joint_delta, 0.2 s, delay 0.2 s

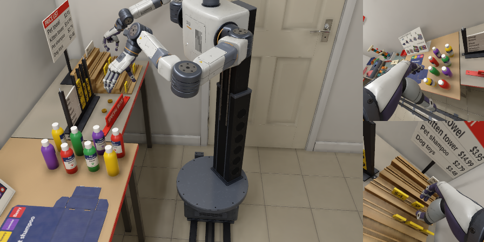R joints 90 121 -110 108 58 -38 41, 297 -663 982, 1 -2 -100, 80 -60 2, 35, tips 15 22 124, 24 72 125, 7 72 125, -10 40 66, -21 38 59. L joints 90 24 -81 116 57 -98 87, 502 13 1147, 0 0 -100, -100 0 0, 96, tips 15 12 123, 21 -106 124, 4 -106 125, -13 -107 122, -28 -104 102. Torso joints 791. Base. Camera 884 1160 1855, -40 -69 -61, -86 52 -2

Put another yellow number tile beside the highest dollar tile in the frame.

R465523429364694655269501t500500500i500501500r500500499l500500500 L499500499500498500501500 T501 B500500500
